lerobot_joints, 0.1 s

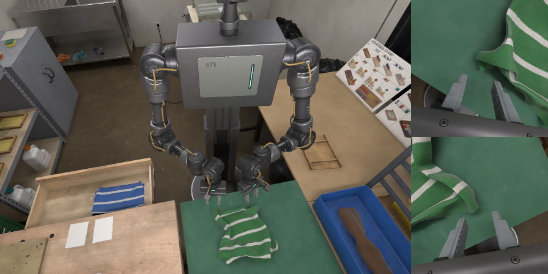R joints 5 10 -45 107 -12 -95 64, 373 -73 892, 25 -2 -97, -9 -100 0, 39. L joints 10 16 -60 110 14 -101 78, 358 105 896, 21 13 -97, 53 -85 0, 40. Torso joints 944. Base. Camera 784 -81 1864, -63 -1 -77, 2 100 -4
{"right_j1.pos": 4.7, "right_j2.pos": 9.8, "right_j3.pos": -45.4, "right_j4.pos": 107.2, "right_j5.pos": -12.3, "right_j6.pos": -94.6, "right_j7.pos": 63.8, "right_grip.pos": 36, "left_j1.pos": 10.4, "left_j2.pos": 16.3, "left_j3.pos": -60.4, "left_j4.pos": 109.6, "left_j5.pos": 14.3, "left_j6.pos": -101.2, "left_j7.pos": 78.0, "left_grip.pos": 36, "t1.pos": 944.1, "forward.pos": 0.0, "left.pos": 0.0, "turn_left.pos": 0.0}

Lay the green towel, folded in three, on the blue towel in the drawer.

{"right_j1.pos": 4.5, "right_j2.pos": 9.8, "right_j3.pos": -44.6, "right_j4.pos": 106.7, "right_j5.pos": -12.7, "right_j6.pos": -93.8, "right_j7.pos": 62.7, "right_grip.pos": 36, "left_j1.pos": 10.1, "left_j2.pos": 16.4, "left_j3.pos": -60.0, "left_j4.pos": 109.2, "left_j5.pos": 14.3, "left_j6.pos": -100.5, "left_j7.pos": 77.6, "left_grip.pos": 36, "t1.pos": 944.0, "forward.pos": 0.0, "left.pos": 0.0, "turn_left.pos": 0.0}
